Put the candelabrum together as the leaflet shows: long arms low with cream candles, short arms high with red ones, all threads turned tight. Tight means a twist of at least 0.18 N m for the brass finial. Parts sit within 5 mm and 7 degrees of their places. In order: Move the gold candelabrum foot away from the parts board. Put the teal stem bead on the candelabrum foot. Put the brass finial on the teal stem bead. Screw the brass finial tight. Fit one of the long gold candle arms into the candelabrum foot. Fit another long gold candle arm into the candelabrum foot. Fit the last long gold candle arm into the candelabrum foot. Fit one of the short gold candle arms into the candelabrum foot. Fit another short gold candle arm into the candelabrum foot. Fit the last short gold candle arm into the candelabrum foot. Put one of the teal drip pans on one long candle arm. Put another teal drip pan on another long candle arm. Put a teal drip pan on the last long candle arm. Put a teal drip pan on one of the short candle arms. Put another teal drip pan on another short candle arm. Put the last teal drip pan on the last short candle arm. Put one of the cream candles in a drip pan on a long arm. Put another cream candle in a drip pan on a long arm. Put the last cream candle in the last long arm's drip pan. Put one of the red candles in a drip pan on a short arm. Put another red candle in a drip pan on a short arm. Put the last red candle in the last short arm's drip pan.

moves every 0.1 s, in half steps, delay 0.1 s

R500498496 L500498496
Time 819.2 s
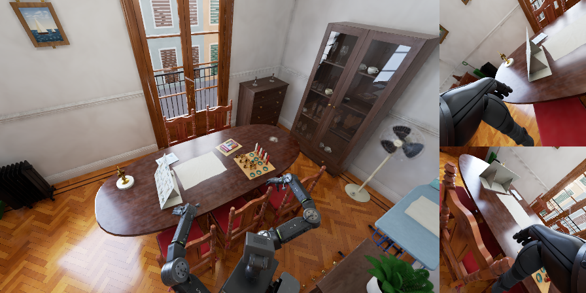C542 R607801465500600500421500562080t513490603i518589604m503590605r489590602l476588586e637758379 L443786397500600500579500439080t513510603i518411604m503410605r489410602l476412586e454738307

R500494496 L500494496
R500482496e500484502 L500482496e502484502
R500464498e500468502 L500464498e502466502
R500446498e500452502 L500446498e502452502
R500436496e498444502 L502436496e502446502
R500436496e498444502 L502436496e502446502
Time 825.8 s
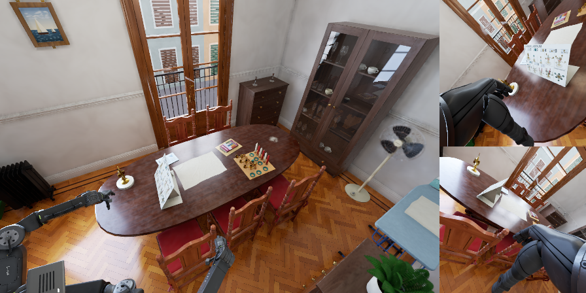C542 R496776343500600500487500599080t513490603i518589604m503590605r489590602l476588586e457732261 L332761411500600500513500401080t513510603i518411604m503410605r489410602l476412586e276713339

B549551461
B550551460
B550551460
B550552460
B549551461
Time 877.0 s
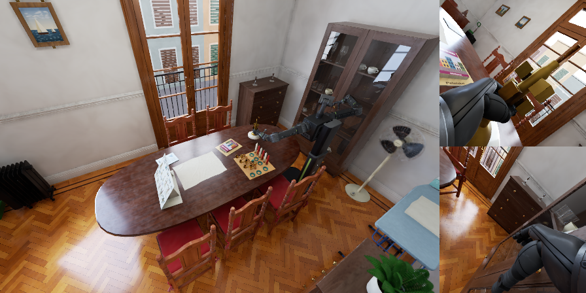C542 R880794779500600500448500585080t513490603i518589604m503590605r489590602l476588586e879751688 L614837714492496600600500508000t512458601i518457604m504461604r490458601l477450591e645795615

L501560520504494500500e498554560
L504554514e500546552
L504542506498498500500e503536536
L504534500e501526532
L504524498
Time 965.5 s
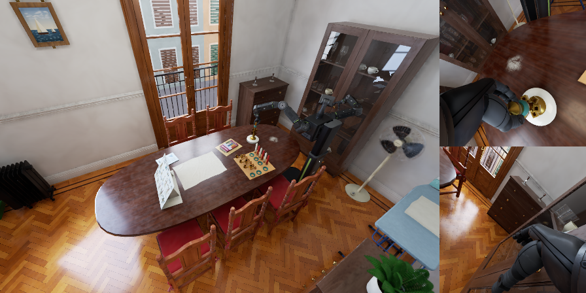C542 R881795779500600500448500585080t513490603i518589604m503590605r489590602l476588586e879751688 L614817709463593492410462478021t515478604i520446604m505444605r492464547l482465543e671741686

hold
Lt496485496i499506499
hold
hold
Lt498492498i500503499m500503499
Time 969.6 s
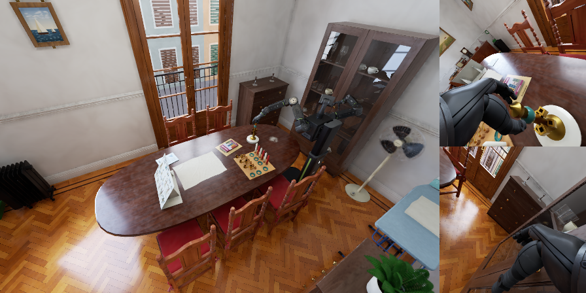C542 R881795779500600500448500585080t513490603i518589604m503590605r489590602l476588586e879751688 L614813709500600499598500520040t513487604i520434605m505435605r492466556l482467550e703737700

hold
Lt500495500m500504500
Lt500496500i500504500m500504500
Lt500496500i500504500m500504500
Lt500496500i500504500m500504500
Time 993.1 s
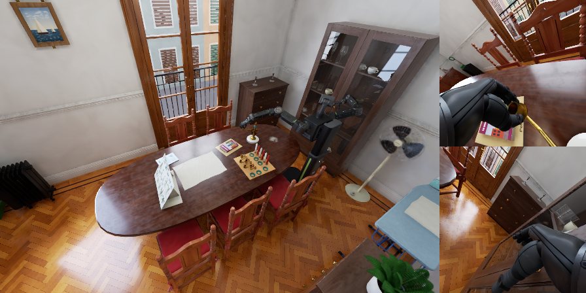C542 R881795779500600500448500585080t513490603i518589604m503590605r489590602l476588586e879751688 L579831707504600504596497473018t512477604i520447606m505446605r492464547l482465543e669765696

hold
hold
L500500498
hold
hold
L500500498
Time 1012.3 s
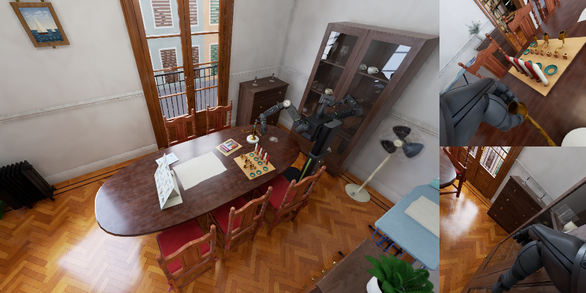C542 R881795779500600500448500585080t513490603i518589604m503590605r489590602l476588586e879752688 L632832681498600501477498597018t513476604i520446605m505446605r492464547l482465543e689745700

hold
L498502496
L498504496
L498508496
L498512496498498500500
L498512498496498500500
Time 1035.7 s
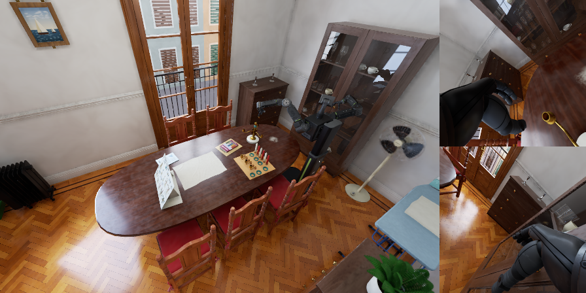C542 R881795779500600500448500585080t513490603i518589604m503590605r489590602l476588586e879751688 L627797734489599510447502416039t513487604i520434605m505435605r492466555l482467550e681730684

L444492380496428496500e513458460
L440528376496424496500e503474470
L440548376496424496500
L440558378496424496500
L442560376496424496500
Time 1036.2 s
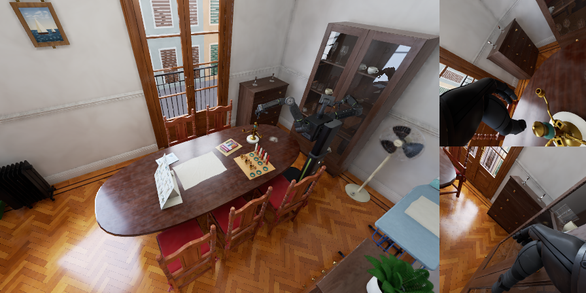C542 R881795779500600500448500585080t513490603i518589604m503590605r489590602l476588586e879751688 L615798709489599502496502400039t513487604i520434605m505435605r492466555l482467550e681724677

L442562376496424498500e473508483
L442562376496426498500
L442564376498426496500
L440564376498424496500
L440564376498424496500
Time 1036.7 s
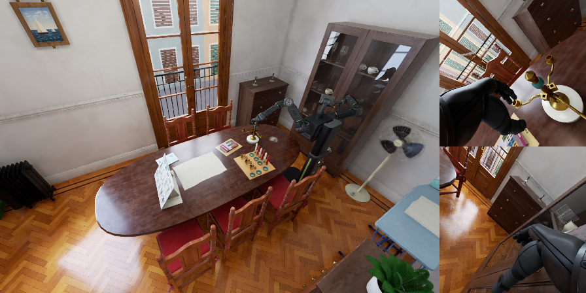C542 R881795779500600500448500585080t513490603i518589604m503590605r489590602l476588586e879752688 L603811684493600496549500413039t513487604i520434605m505435605r492466555l482467550e674727673

L440564376500424498500
L442564376500424498500
L442564374500424498500
L442562374500426498500
L440562374500426498500
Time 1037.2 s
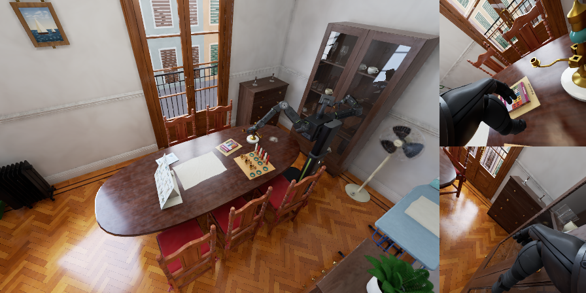C542 R881795779500600500448500585080t513490603i518589604m503590605r489590602l476588586e879752688 L591824659500600495587498451039t513487604i520434605m505435605r492466555l482467550e662736670

L440562374502426498500e441564468
L440562374502424498500e443566462
L442562376502424500500e445572460
L442562376502424500500
L444560380502428502500
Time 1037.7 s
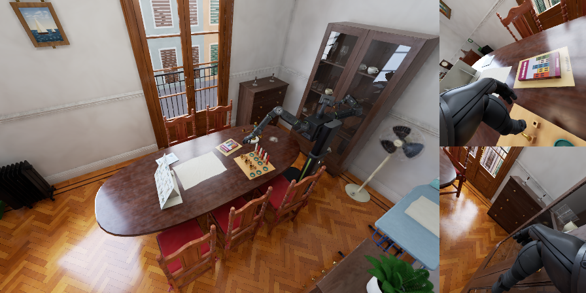C542 R881795779500600500448500585080t513490603i518589604m503590605r489590602l476588586e879752688 L578837633505600498600495503039t513487604i520434605m505435605r492466555l482467550e650751662

L448556388502432502500
L457544411502446502500
L468532433500460502500
L481518459500476502500
hold
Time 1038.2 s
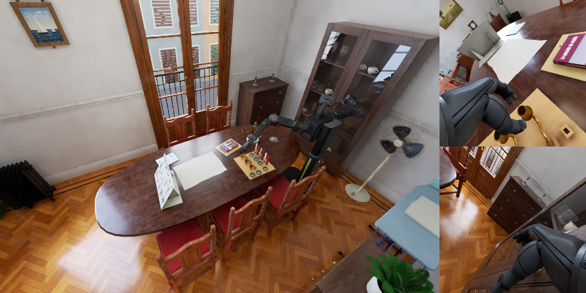C542 R881794779500600500448500585080t513490603i518589604m503590605r489590602l476588586e879752688 L569847614505600502590494543039t513487604i520434605m505435605r492466555l482467550e644770658

hold
hold
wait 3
L502500500
hold
hold
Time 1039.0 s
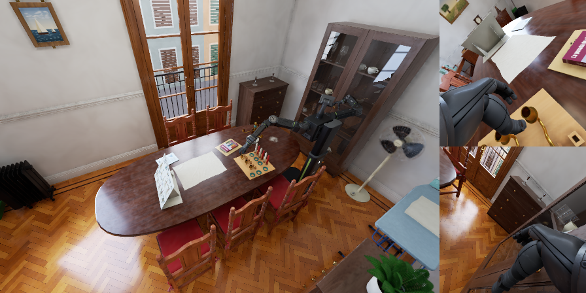C542 R881794779500600500448500585080t513490603i518589604m503590605r489590602l476588586e879752688 L568848613504600502589495546039t513487604i520434605m505435605r492466555l482467550e644770658

L500500500
hold
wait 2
L500516498
L500532498
L498546498
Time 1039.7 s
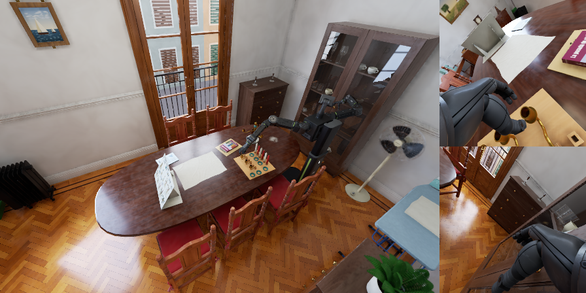C542 R881795779500600500448500585080t513490603i518589604m503590605r489590602l476588586e879752688 L568849613505600502589495546039t513487604i520434605m505435605r492466555l482467550e643772658

L498548500e493526484
L500546500e495520484
L500538498e495518484
L502524498e498514494
Le498508496
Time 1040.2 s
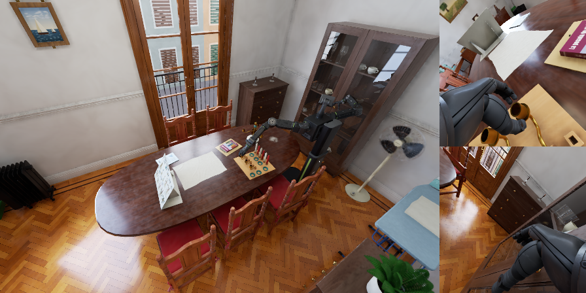C542 R881794779500600500448500585080t513490603i518589604m503590605r489590602l476588586e879752688 L568858613505600502589495546039t513487604i520434605m505435605r492466555l482467550e642777655

hold
hold
hold
Lt500497500i500503500m500503500
Lt500495500i500505500m500505500
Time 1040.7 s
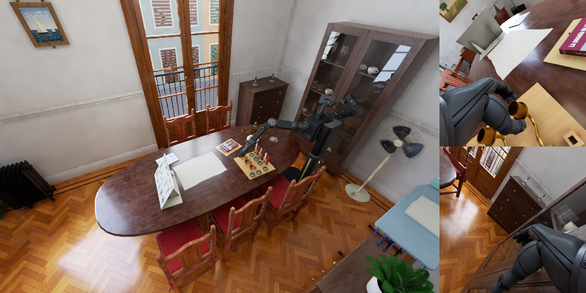C542 R881794779500600500448500585080t513490603i518589604m503590605r489590602l476588586e879752688 L568859613505600502589495546038t513486604i520435605m505435605r492466555l482467550e642777655

Lm500505500
Lt500496500i500505500m500505500
Lt500496500i500504500m500505500
Li500504500m500505500
Lt500497500i500504500m500505500
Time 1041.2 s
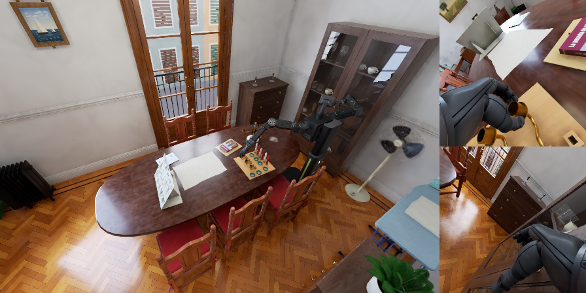C542 R881794779500600500448500585080t513490603i518589604m503590605r489590602l476588586e879752688 L568859613505600502589495546024t513480604i520442605m505443605r492466555l482467550e642777655

Lt500496500i500504500m500505500
Li500504500m500499500
Lt500497500i500501500m500502499
Lt500491498i499504499m500506498r500500499l501500499
Lt501485496i499507498m500509497r500500497l501500498
Lt501488496i499506498m500507497
Lt501487496i499507498m500508497l501500498
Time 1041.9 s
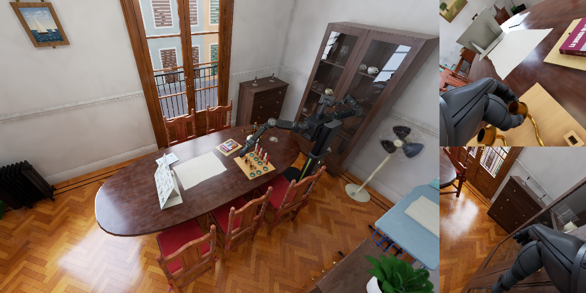C542 R881794779500600500448500585080t513490603i518589604m503590605r489590602l476588586e879752688 L568859613505600502589495546019t513477604i520445605m505446605r492466553l482467548e642777655

Lr500500498l500500498
Li499507498r500500498
Lr500500498l500500498
hold
Lr500500498l500499498
L500496498504502496500
L498490498506502490500
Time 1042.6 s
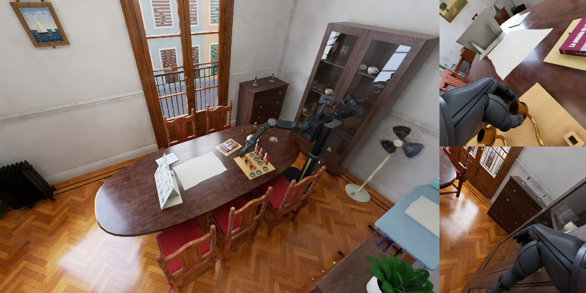C542 R881794779500600500448500585080t513490603i518589604m503590605r489590602l476588586e879752688 L568859613505600502589494546019t513478604i521445605m506446605r492466549l482466544e642777655

L498480498508500486500r500499498l500499499
L498468498506500488500
L500460498
L502456498t502485496r500499499l500499499
L502462498t502483495i498508498m499508497
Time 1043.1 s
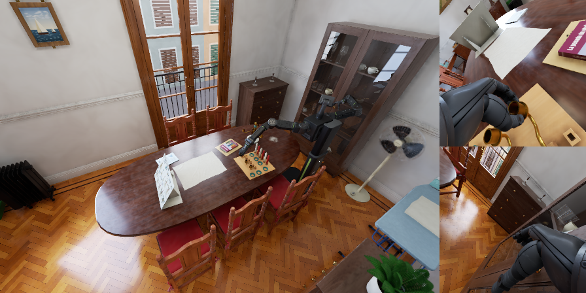C542 R881794779500600500448500585080t513490603i518589604m503590605r489590602l476588586e879752688 L568853613512599506588487545019t513478604i520445605m506446605r492465547l482465543e642776654

L502476498t502482495i498509498m499509497
hold
hold
Li499510497
hold
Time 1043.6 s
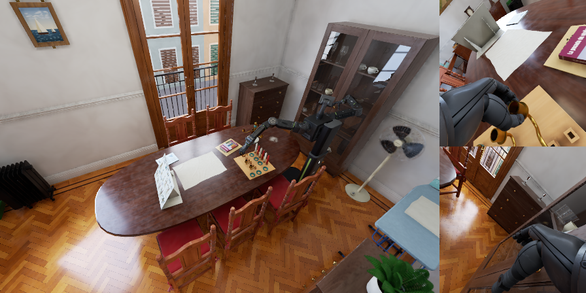C542 R881794779500600500448500585080t513490603i518589604m503590605r489590602l476588586e879752688 L568850613512599506588487545018t514477604i520445606m505447605r492464547l482464543e642774654

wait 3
L502498498
hold
hold
L509488518500496500500
L521476539500490502500
L534460567498484502500
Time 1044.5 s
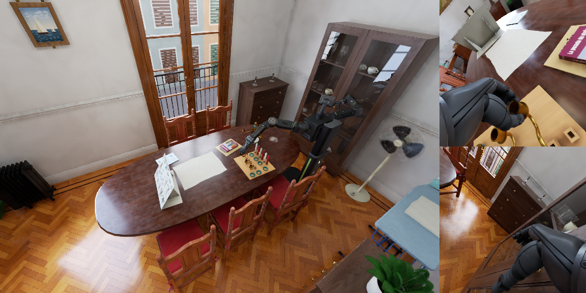C542 R881794779500600500448500585080t513490603i518589604m503590605r489590602l476588586e879752688 L569850614512599506588487546018t514477604i521445605m505447605r492464547l482464543e643773658

L543448589498478504500
L551440606498476504500t500482494e560464620
L554436614498474504500e572472622
L556434616498472504500e582480619
L556436616498472504500
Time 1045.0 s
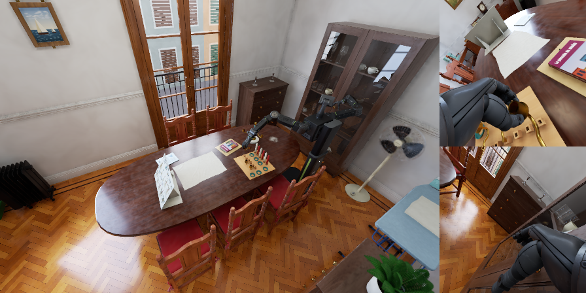C542 R881795779500600500448500586080t513490603i518589604m503590605r489590602l476588586e879752688 L578839634507600506580490560018t513477604i521445605m505447605r492464547l482464543e656766682

L556436616496472504500
L556436618496472504500e595506591
L556436618496472502500e594494575
L556436618498472502500e588474557
L556436616496472502500e583462543
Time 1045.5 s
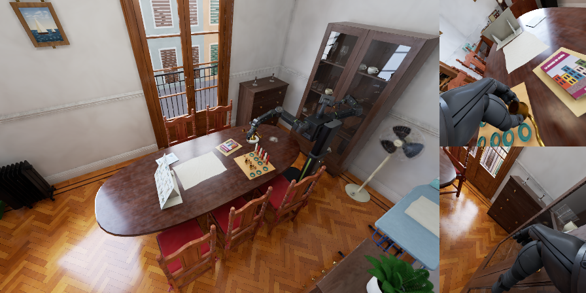C542 R881795779500600500448500585080t513490603i518589604m503590605r489590602l476588586e879752688 L589825659502600505566495575018t513477604i521445605m505447605r492464547l482464543e675765700

L554436614496472504500e577458533
L552444612496474504500e567462524
L549456602496476502500e554462514
L536486573498482500500e532472505
L519512543498490500500t502482495m500508497e512486500
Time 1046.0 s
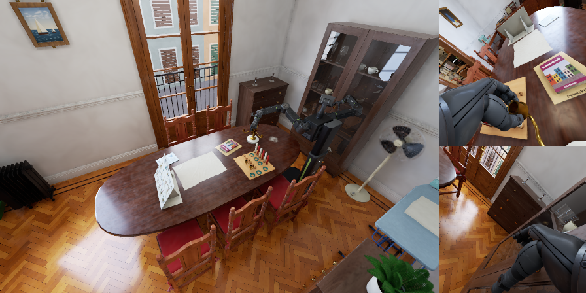C542 R881795779500600500448500585080t513490603i518589604m503590605r489590602l476588586e879752688 L601814682499600502551499586018t512477604i521445605m505447605r492464547l482464543e689757705

L507520516e500494498
hold
L500504500
hold
hold
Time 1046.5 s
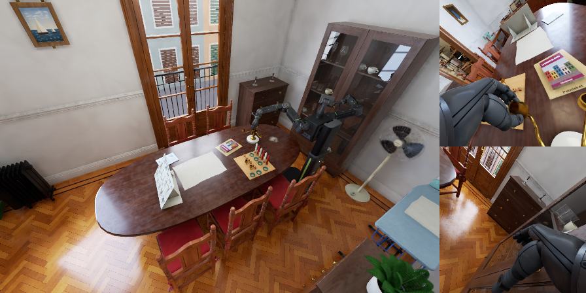C542 R881795779500600500448500585080t513490603i518589604m503590605r489590602l476588586e879752688 L602816686498600501549499587018t513477605i521445605m505447605r492464547l482464543e689756705

hold
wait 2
L498500496
Lt503482494i498510496
L498500496
hold
